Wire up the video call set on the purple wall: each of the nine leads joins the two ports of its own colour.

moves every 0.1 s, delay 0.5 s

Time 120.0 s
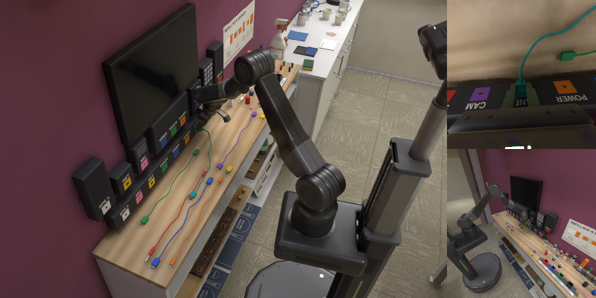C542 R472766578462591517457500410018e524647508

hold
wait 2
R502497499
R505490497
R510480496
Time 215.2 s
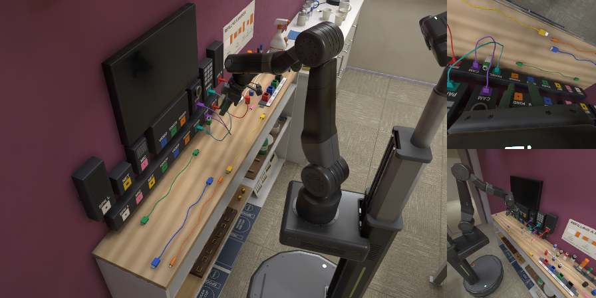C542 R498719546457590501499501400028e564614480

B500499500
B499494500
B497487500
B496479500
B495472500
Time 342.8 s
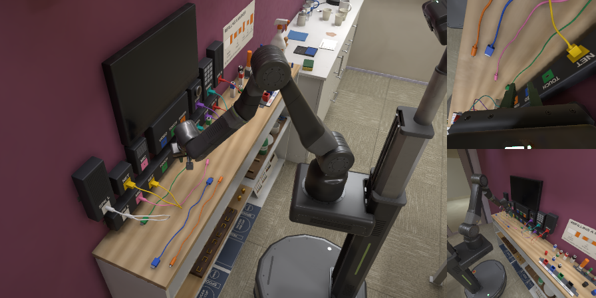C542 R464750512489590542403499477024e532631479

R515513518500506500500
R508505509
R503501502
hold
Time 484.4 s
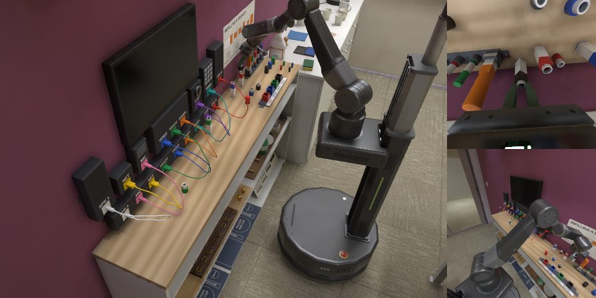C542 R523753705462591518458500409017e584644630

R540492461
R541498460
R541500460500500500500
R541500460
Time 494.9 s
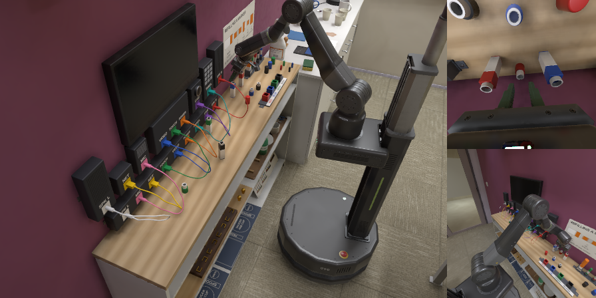C542 R512763680462591518457500410029e575643619

R501499499501500500497
hold
hold
R500499499
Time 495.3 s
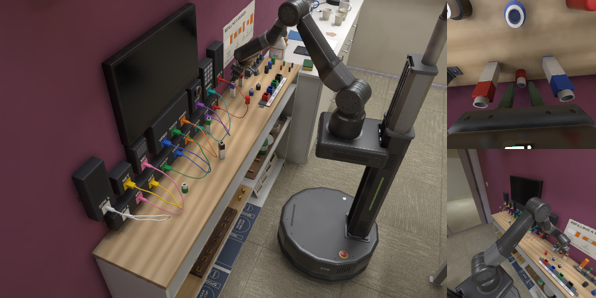C542 R511770681462591518457500410029e573647621

R500499499500500500497
hold
R501499499500500500497
hold
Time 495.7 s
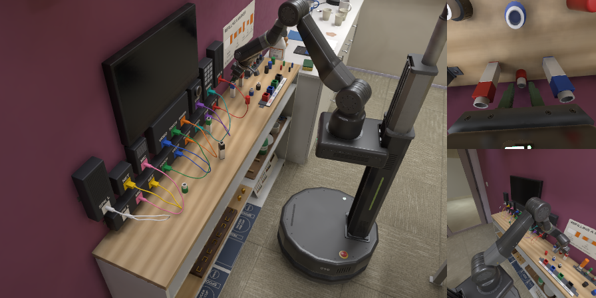C542 R511770680462591518457500410027e572647621

R501499499500500500497
hold
R500499499500500501497
hold
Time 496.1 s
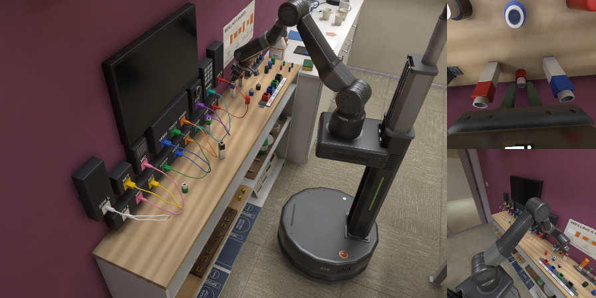C542 R511770680462591518457500410020e572647621

R501497499500500500500
R501489499
R501477499
R501463499500500500497
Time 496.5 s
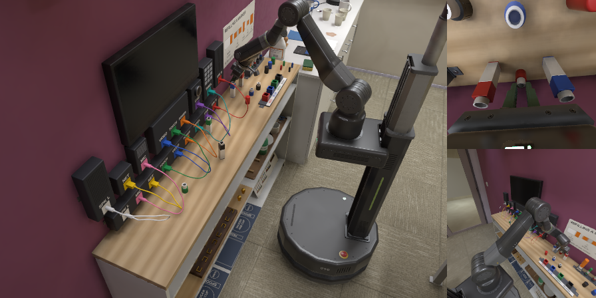C542 R511770680462591518457500410017e572647621

R502452498
R508448492
R515452485
R526466475
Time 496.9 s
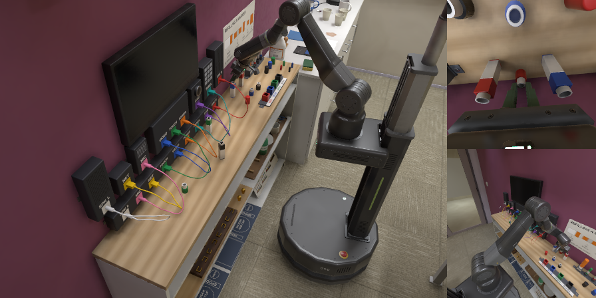C542 R511767681462591518457500410017e573646621

R535480467
R540491463
R541497461
R542500461
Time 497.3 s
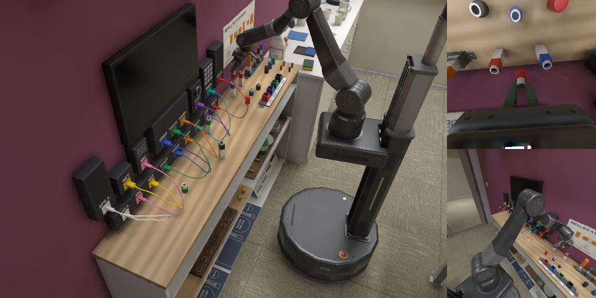C542 R514747679461591518457500410017e581636615

R542500461
R541500460
R537500459
R526500454
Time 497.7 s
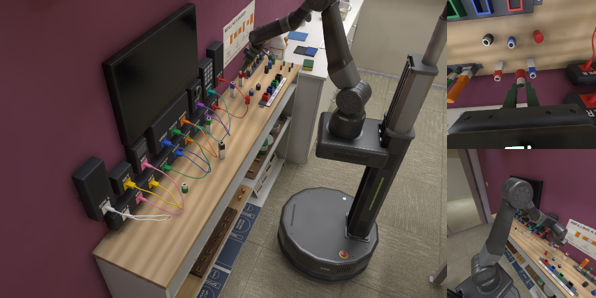C542 R528740665461590518457500410017e594624604

R513500449
R497500447
R484500447
R478500448
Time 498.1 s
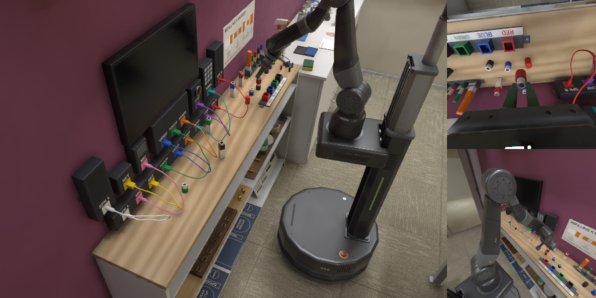C542 R546740648461590518457500410017e607617593

R476500449
R476500449
R476500449
R476500449
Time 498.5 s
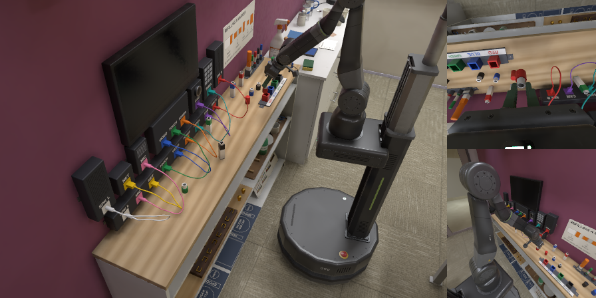C542 R549740626462590518457500410017e615613583

R475500449
R475501449
R475500450
R472500452
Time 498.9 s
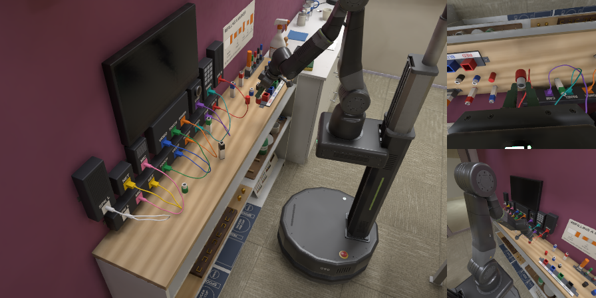C542 R539740604462591519457501410017e613613576

R468500455
R466503460
R467506466
R475513476
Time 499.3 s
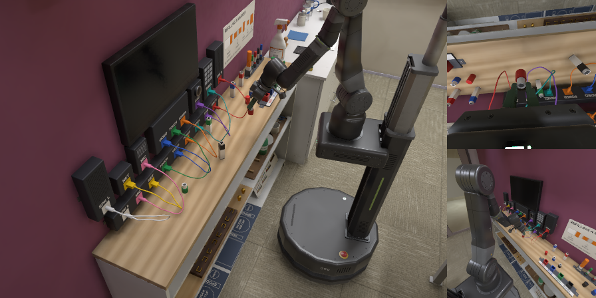C542 R529740583462591519457501410017e607615569

R484519486
R493523494
R498525498
R500526500
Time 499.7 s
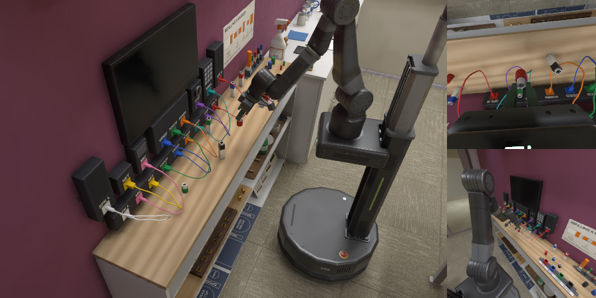C542 R515741564462591519457500410017e598618560

R500527501
R501527501
R501526501
R502523501
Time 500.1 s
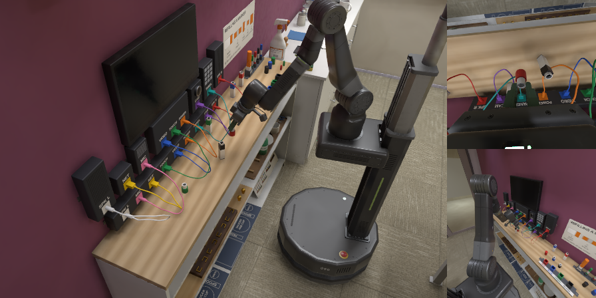C542 R508750558462591518457500410017e588624555

R501519501
R501514501
R501509501
R502504500
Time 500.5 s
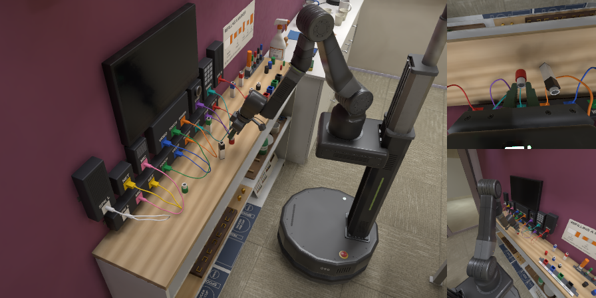C542 R508762558462591518457500410017e578630553

hold
hold
R501500500500500500509
hold
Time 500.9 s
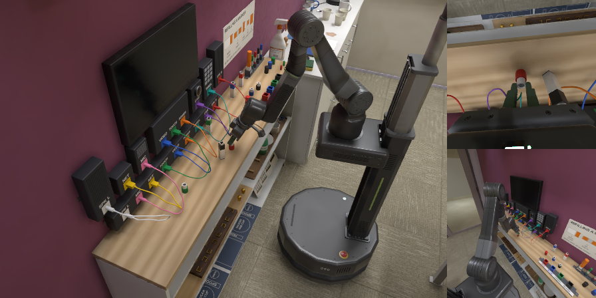C542 R508770558462591518457500410017e571635554

hold
hold
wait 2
R502498500
R504490499
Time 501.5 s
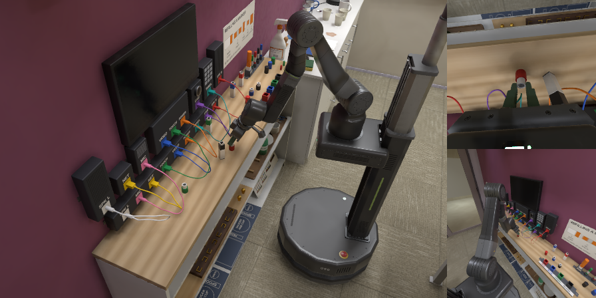C542 R508770558461590519457500410017e570636554

R508481498
R513469501
R516461507
R515460520
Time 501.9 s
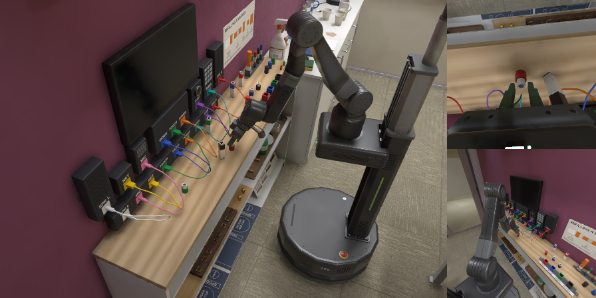C542 R508770558462590518457500410026e570636554

R513464533
R511466541
R511467542
R510467542
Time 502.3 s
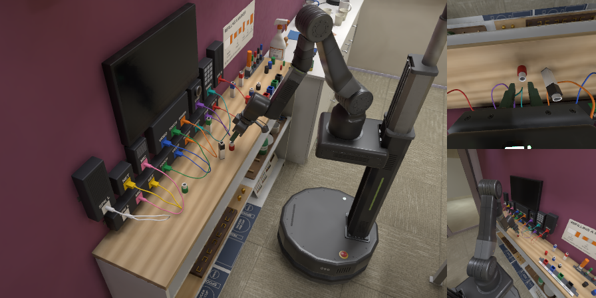C542 R512760558461590518457500410026e578630554

R510468542
R510468542500500499500
R510467542
R510468540
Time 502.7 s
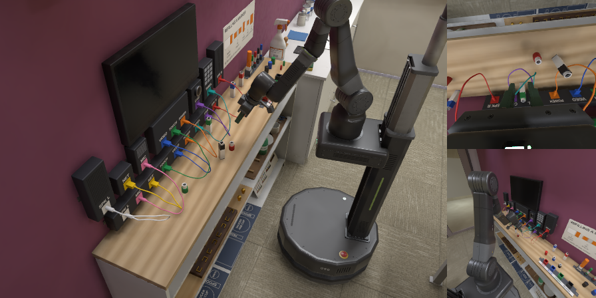C542 R516747570461590518457500410026e593620561

R509471537
R507477530
R505484521
R502491511
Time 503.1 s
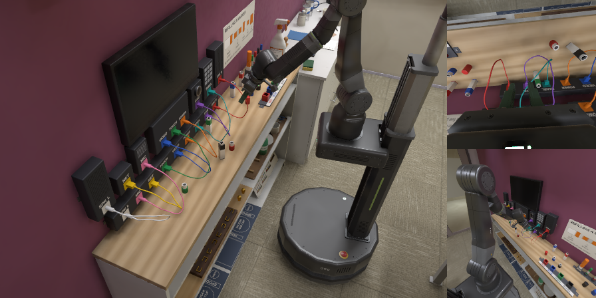C542 R521731590462591517458499409026e607615570

hold
hold
hold
hold
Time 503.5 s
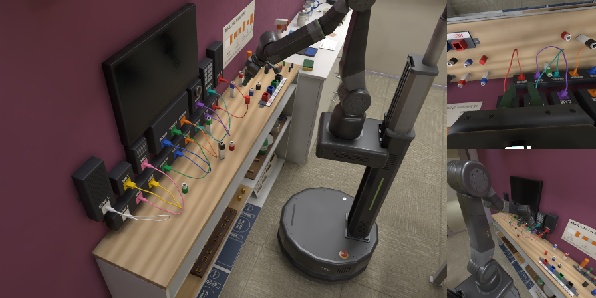C542 R525720604462591517458499409026e618612574

hold
R501500501
hold
hold
